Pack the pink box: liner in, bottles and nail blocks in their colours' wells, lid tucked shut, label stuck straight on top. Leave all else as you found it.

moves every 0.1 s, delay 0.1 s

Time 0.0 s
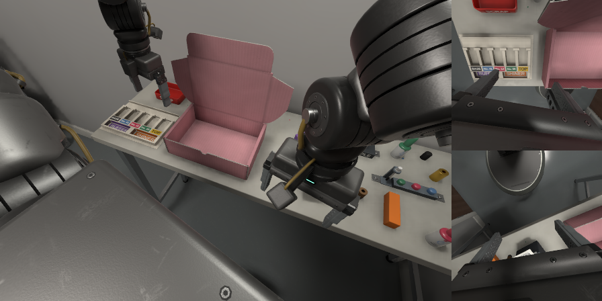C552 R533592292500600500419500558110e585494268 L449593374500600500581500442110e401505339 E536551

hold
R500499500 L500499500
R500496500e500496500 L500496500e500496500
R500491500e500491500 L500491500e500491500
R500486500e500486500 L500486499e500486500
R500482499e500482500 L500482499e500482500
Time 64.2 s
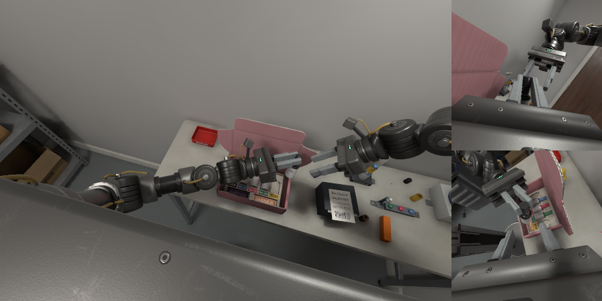C558 R569638324433574506536525590052e645555274 L556637330598486515509467406018e430636300 E515558

R557507510495515479540e501478497 L443525500483485527500e446491491
R554532517494518478536 L441533499483483529500
R548552525494518480500 L445540504483482530500
R541560532495518483500 L452546513484482530500
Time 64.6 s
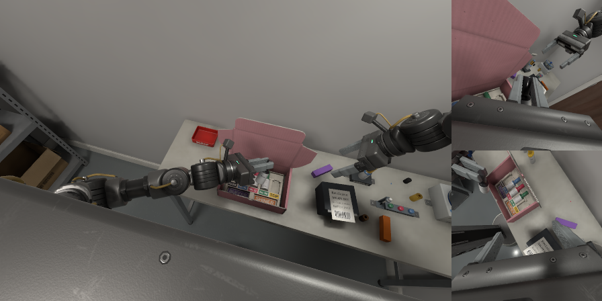C558 R590643329457589512558518579107e647546273 L535648331591526533541457420018e411633297 E515558

R535562536496518485500 L461548524484481530500
R528562539497518486500 L470548535485481531500
R520560537498517487500 L478546543487480531500
R513557532498517488500 L484546547489480531500
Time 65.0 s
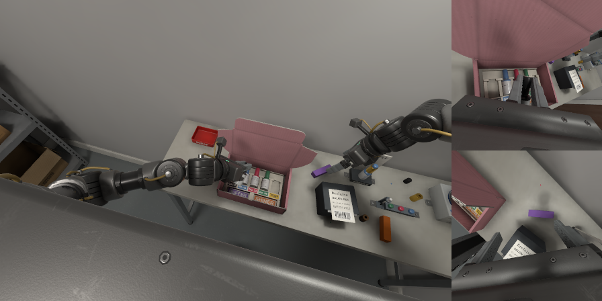C558 R603666342478596514578509562108e637558285 L520666341562566543575467443018e408630300 E515558

R508549523499514491500 L490543541490481529500
R504537513500510494500 L493538529491484525500
R502523505500506496500 L496531516493488520500e551503506
R500510501 L498523508496492514500e535500504
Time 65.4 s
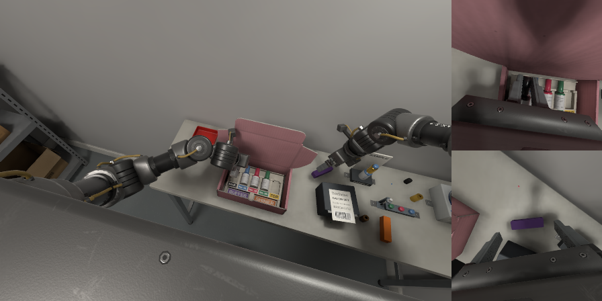C558 R606683350490598515588502548108e624572293 L515682354524587543594492466018e429631308 E515558

L499513503498495508500e521500502
hold
L500501500
hold
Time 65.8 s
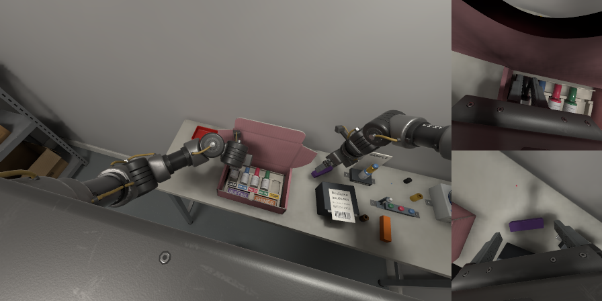C558 R606684350492599515588500547108e623574295 L515687356512590542596500472018e439631309 E515558

hold
hold
L500500500
R499503499500501500500 L500503500
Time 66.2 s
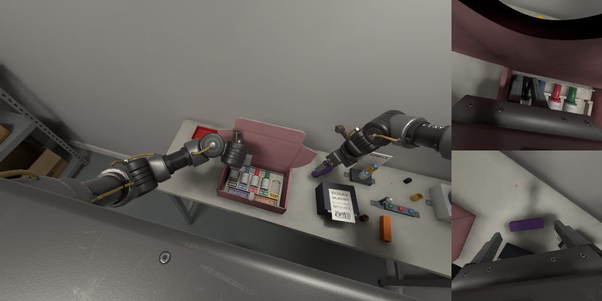C558 R605684350492599515588500547108e623574295 L515687356512590542596500472018e439630309 E515558

R499510499501504500500 L499508500501500500500
R498518498501505500500 L499513500
R499525498500506500500 L499515500501500499500
R499527499500504500500 L499512499
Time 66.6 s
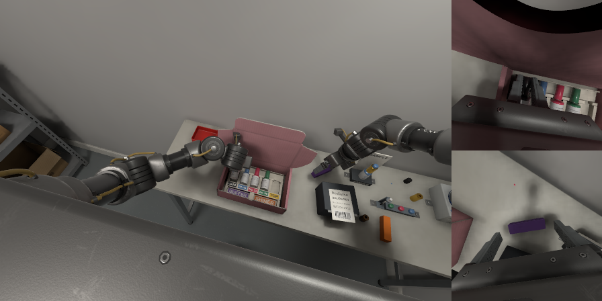C558 R605690350492598516591500542108e621579295 L515691356512589543596500472018e438629311 E515558

R499525500 L499508497
R499517501 L499505496498500501500
R500508500 L499507497496500502500
L500509499494500502500
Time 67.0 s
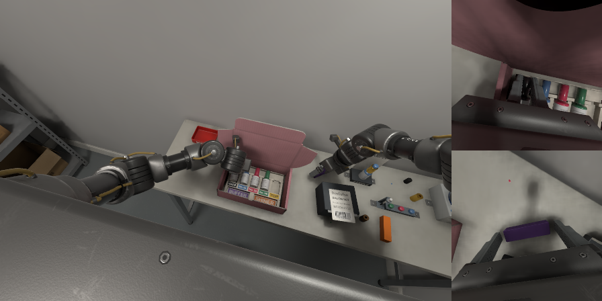C558 R605698350493598516592500540108e618584295 L515694355512590542596500472018e437629311 E515558

L500511500494500502500
L501508500495500501500
L500504500
hold
